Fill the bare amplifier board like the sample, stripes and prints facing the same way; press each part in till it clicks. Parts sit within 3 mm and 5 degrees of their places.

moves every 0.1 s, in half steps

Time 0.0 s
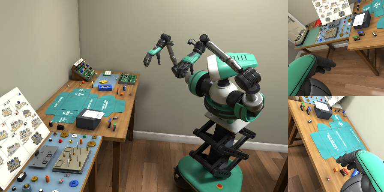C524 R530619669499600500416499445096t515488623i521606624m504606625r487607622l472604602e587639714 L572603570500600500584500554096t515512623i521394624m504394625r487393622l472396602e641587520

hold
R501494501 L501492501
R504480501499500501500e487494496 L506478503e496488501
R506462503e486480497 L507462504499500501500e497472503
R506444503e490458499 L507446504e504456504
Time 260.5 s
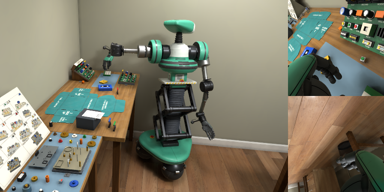C524 R666775681489501401565575493096t515488623i521606624m504606625r487607622l472604602e653672711 L427666769500600500542500591030t515476624i524430625m506431625r490460566l478461560e455608710

hold
hold
hold
hold
hold
L492500497500494500500
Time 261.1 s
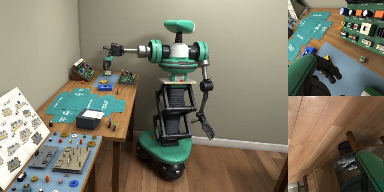C524 R666775681489501401565576493096t515488623i521606624m504606625r487607622l472604602e653672711 L427666770500600500542500591030t515476624i524430625m506431625r490460566l478461560e455608710

L482502493500486500500
L476502490500482500500e499496507
L472500489500480500500e499496510
L451502482500466500500e497496520
L429512475500450500500e497496534
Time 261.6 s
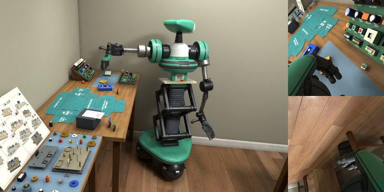C524 R666775681489501401565576493096t515488623i521606624m504606625r487607622l472604602e652672712 L420666767501600500525500597030t515476624i524430625m506431625r490460566l478461560e455607713

L421520472500444500500e497492548
L428528476500450503500
L446532480500462503500
L467534487499476501500
L484524493500488500500
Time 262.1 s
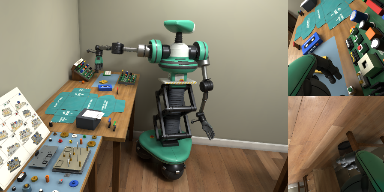C524 R666775681489501401565576493096t515488623i521606624m504606625r487607622l472604602e653672712 L405673762500600500488500599030t515476624i524430625m506431625r490460566l478461560e455607724

L494512497
hold
hold
L501504501
L500520503
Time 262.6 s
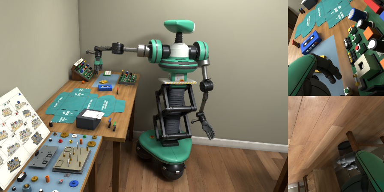C524 R666775681489501401565576493096t515488623i521606624m504606625r487607622l472604602e653672712 L404675761500600500486500599030t515476624i524430625m506431625r490460566l478461560e455608726

L500536503499498501500
L499538501
L499532501
L500520500
L500512500
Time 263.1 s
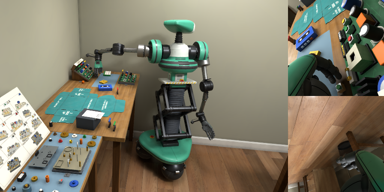C524 R666775681489501401565576493096t515488623i521606624m504606625r487607622l472604602e653672712 L404683762500600499485500599030t515476624i524430625m506431625r490460566l478461560e456610729

hold
hold
hold
Lt500496500i500505500m500505500
hold
Li500505500m500505500
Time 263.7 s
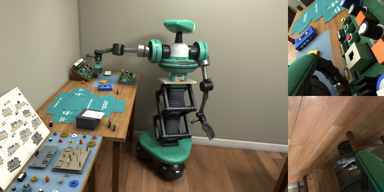C524 R666775681489501401565576493096t515488623i521606624m504606625r487607622l472604602e653672712 L404683762500600500485500599024t515473624i524434625m506434625r490460566l478461560e456611729

Lt500497500i500505500m500505500
Lt500497500i500505500m500505500
Lt500497500i500505500m500505500
Lt500497500i500506500m500505500
Lt500497500i500506500m500505500
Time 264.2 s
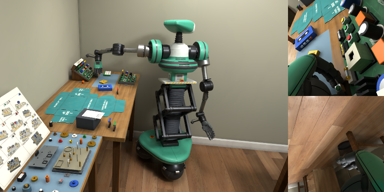C524 R666775681489501401565576493096t515488623i521606624m504606625r487607622l472604602e653672712 L404683762500600500485500599012t515469624i524441626m506442625r490460566l478461560e456611729

Lt500501500i500506500m500505500
Lt500497499i499502499m500501499
Lt501491498i499502498m500502498r500500498l501500499
Lt501486496i499503498m499503498r500500497l501500497
L500496500i499505498r500500497
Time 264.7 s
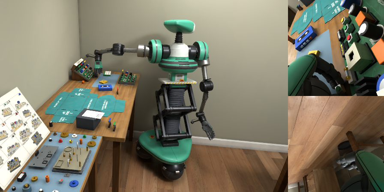C524 R666775681489501401565576493096t515488623i521606624m504606625r487607622l472604602e653672712 L404683762500600500485500599010t515468624i524443625m506443625r490460564l479461558e456611729

L501488499t501489497i498507498m500505498r500500497l501500497
L503476500r500500497
L503464500m500506497r500500497l500500498
L500450500r500500497l500500498
L500440500
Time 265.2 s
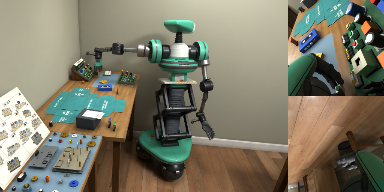C524 R666775681489501401565576493096t515488623i521606624m504606625r487607622l472604602e653672712 L404678762500600500485500599009t515468624i524444626m507443625r490460560l479461555e456609727

L500440500i499506498r500499498l500499498
L500446500
L500462500
L500482500r500499498l500499499
hold
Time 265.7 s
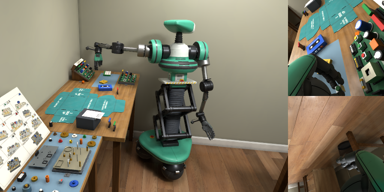C524 R666775681489501401565576493096t515488623i521606624m504606625r487607622l472604602e653672712 L404665762500600500485500599009t515468624i524444626m506444625r490459557l479460552e455606724

hold
Lr499498499l500499499
B493497506
B482491517
B468483529
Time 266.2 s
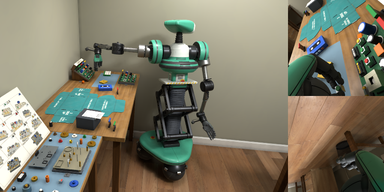C524 R669774680492500400566575495096t515488623i521606624m504606625r487607622l472604602e654672710 L405667754500600499482501598009t515468624i524444626m506444625r490457556l478458551e457606720

B457477539
B450473546
B447471549
B449471548
B453474543
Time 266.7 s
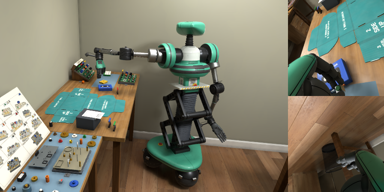C524 R691775673506501400565576505096t515488623i521606624m504606625r487607622l472604602e673672701 L419666708500600500469500595009t515468624i524444626m506444625r490457556l478458551e476606680

B462480536
L499500504 B473486525
B487493513
hold
hold
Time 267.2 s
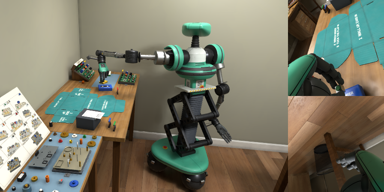C524 R702775671513501401565576509096t515488623i521606624m504606625r487607622l472604602e682672698 L429665686500600500461500592009t515468624i524444626m506444625r490457556l478458551e488606662

hold
hold
hold
hold
hold
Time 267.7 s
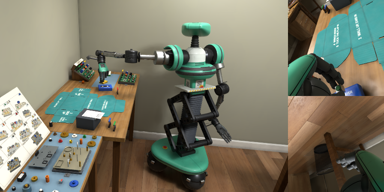C524 R702775671513501401565576509096t515488623i521606624m504606625r487607622l472604602e682672698 L429665686500600500461500592009t515468624i524444626m506444625r490457556l478458551e488606662

hold
hold
hold
L513492513500514500500
L528486528500530500500m499505498e503488472
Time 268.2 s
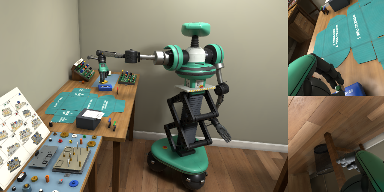C524 R702775671513501401565575509096t515488623i521606624m504606625r487607622l472604602e682672698 L430665687500600499467500594009t515468624i524444626m506444625r490457556l478458551e488606661

L545484545501548501500e506488460
L555488555501558501500
L561494561500564500500
L561496564501566499500
L561500564501566499500
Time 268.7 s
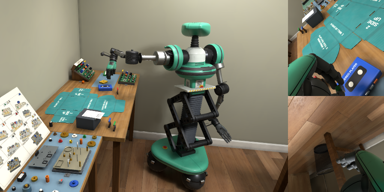C524 R702775671513501401565576509096t515488623i521606624m504606625r487607622l472604602e682672698 L444663701499600501518500598009t515468624i524444626m506444625r490457556l478458551e489605653

L562500562500566500500
L561502561500566500500
L561504561501566501500
L561506561501564501500
L561506561501564501500
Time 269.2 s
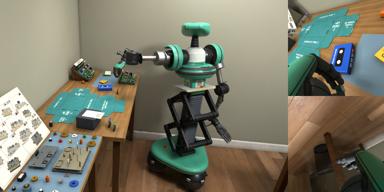C524 R702775671513501401565576509096t515488623i521606624m504606625r487607622l472604602e682672698 L459664717498600501568501573009t515468624i524444626m506444625r490457556l478458551e490606650

L559508562500566500500
L559512562501566501500
L562516562501566501500
L561518561501564501500
L558522558501562501500e494496514
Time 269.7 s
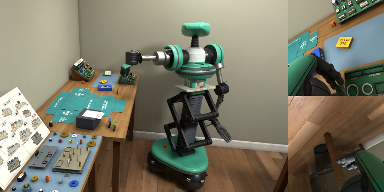C524 R702775671513501401565576509096t515488623i521606624m504606625r487607622l472604602e682672698 L475667732497600503597502525009t515468624i524444626m506444625r490457556l478458551e490606652

L552526552500556500500
L541528541501544501500
L528530528500530500500
L514522514501516501500
L504512504
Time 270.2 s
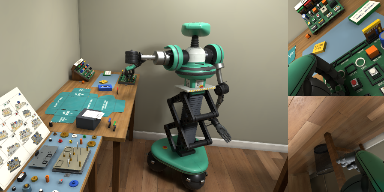C524 R702775671513501401565576509096t515488623i521606624m504606625r487607622l472604602e682672698 L483674740497600504600503496009t515468624i524444626m506444625r490457556l478458551e489606656

hold
L499500499500500500500
hold
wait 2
L501504501497502500500
L501508501496504501500
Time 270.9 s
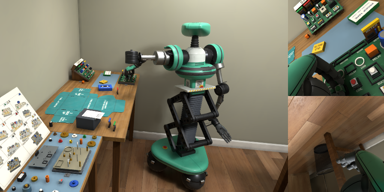C524 R702775671513501401565576509096t515488623i521606624m504606625r487607622l472604602e682672698 L483675740497600503600503495009t515468624i524444626m506444625r490457556l478458551e489606656

L501508501
L500504500m500504499
L500504500
L500506500500498500500
L500506500500492500500
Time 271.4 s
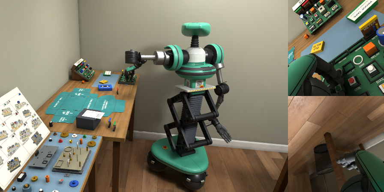C524 R702775671513501401565576509096t515488623i521606624m504606625r487607622l472604602e682672698 L483676740497600502600504494009t515468624i524444626m506443626r490457556l478458551e488606657

L500504500500490500500
L500500500500502500500
L501500501500516500500
L500500500500512500500
L500500500500500500500
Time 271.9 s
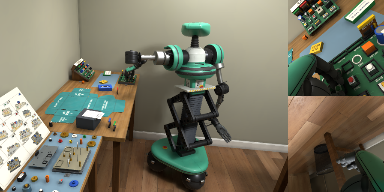C524 R702775671513501401565576509096t515488623i521606624m504606625r487607622l472604602e682672698 L482676740497600502600504492009t515468624i524443626m506443626r490457556l478458551e489606656

L500500500500494500500
hold
hold
Lt501492498i499505498m500504498
Lt500497499i500502499m500501499
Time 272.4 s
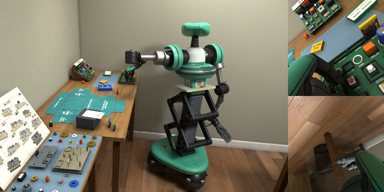C524 R702775671513501401565576509096t515488623i521606624m504606625r487607622l472604602e682672698 L482676740497600502600504494009t515468624i524443626m506443626r490457556l478458551e488606657

Lt500501500i500499500m500499500
Lt500501500i500498500
Lt500502500i500498500m500498500
Lt500502500i500498500m500497500
Lt500505500i500493500m500493500r500501501l500501501
Li500492500m500492500r500501502
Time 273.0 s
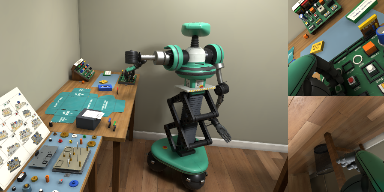C524 R702775671513501401565576509096t515488623i521606624m504606625r487607622l472604602e682672698 L483677740497600502600504494016t515471624i524440626m506440626r490457556l478458551e488606657

Lt500502500r500502506l501502505
Lt500499500m500498500r500501504l501501503
L500498500l501501505
L500488500r500502503l501501504
L500478500r500502504l501501504
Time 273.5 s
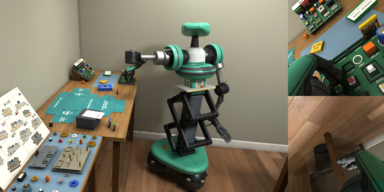C524 R702775671513501401565576509096t515488623i521606624m504606625r487607622l472604602e682672698 L483676740497600502600504494025t515473624i524433626m506433626r490460562l479461557e488606657

L500474500
L500478500r500500502
Lr500499501
Lr500499501
L500500500r500499501
hold
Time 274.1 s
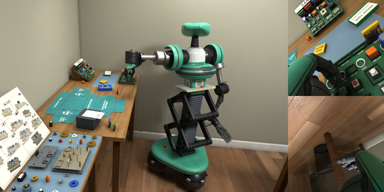C524 R702775671513501401565576509096t515488623i521606624m504606625r487607622l472604602e682672698 L482672740497600502600504494024t515473624i524433626m506433626r490460566l479461560e489606656

hold
Lt500496500i499506500m500506500
hold
Lt500496500i500506499m500506499
Lt500496500i500506499m500506499
Li500505500
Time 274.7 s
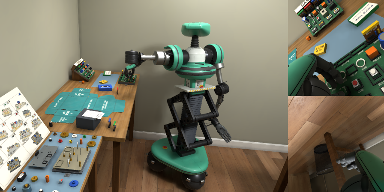C524 R702775671513501401565576509096t515488623i521606624m504606625r487607622l472604602e682672698 L483672740497600502600504494010t515467624i524442625m506442625r490460566l479461560e489606656

Lt500496500i500504500m500504500
Lt500496500i500504500m500504500
Lt500496500i500505500m500504500
Lt500496500m500504500
Lt500496500i500504500
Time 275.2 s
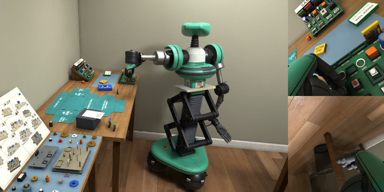C524 R702775671513501401565576509096t515488623i521606624m504606625r487607622l472604602e682672698 L483672740497600502600504494000t515462624i524448625m506448625r490460566l479461560e489606656

L503498500499500499500t500496500
L503498500497500494500t500498500i500501500
L503502500499500493500t500495498i499503499m500503499r500500499l500499499
L503508500t501491497i498505498m500505498r500500497l500500498
L501516499t501489496i498506498m500506498l501500497
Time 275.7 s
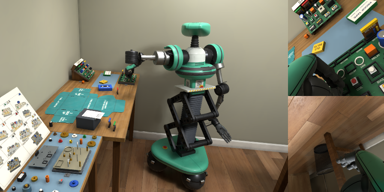C524 R702775671513501401565576509096t515488623i521606624m504606625r487607622l472604602e682672698 L483672740500600501600500494000t515458624i523450625m506450625r490460565l479461559e489606656

L500520500t500497499i500502499m500502499r500500497l501500497
L497522500t501496499i500503499r500500497
L500530500499500499500t501491497i499504498m500503498r500500497l500500498
L499532499t501489496m500504498r500500497l500500498
L499532499l500499498
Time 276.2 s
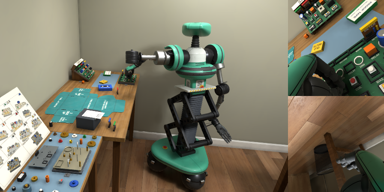C524 R703775671514501401565576510096t515488623i521606624m504606625r487607622l472604602e682672698 L483674740499600502600501494000t515458624i523452624m506452624r490460560l479461554e489606656

Lr500499498l500499498
L497532500r500499498l500499498
L497520500
L500500500
L500476500r500499499l500499499
L501450501
